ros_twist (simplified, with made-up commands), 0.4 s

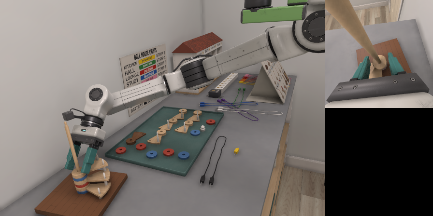R 901 319 104, -8 69 -72, 99 12 0, 52. Base. Camera 351 672 509, 51 -77 -38, -85 -51 -10

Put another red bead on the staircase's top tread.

twist: {linear: {x: 0.001, y: -0.067, z: 0.065}, angular: {x: 0.01, y: 0.00, z: -0.04}}
gripper: {position: 0.052}
cmd_vel: {linear: {x: 0.000, y: 0.000}, angular: {z: 0.000}}
